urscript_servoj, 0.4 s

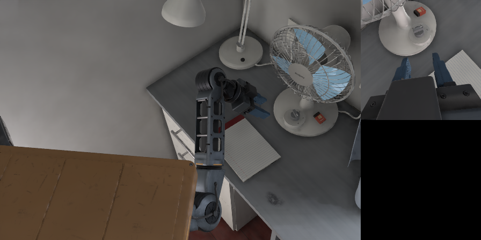R joints 59 41 -51 95 -8 -104 64, 843 -380 114, 15 -66 -74, -98 -22 0, 46. Torso joints 294. Camera 145 -376 1092, 53 21 -82, 16 -98 -15
servoj([1.0266, 0.7201, -0.8926, 1.6558, -0.1381, -1.8223, 1.1124])
rq_move(131)
set_torso([0.294])

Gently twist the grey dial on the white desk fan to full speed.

servoj([1.0586, 0.7016, -0.8536, 1.7916, -0.0108, -1.9222, 0.9866])
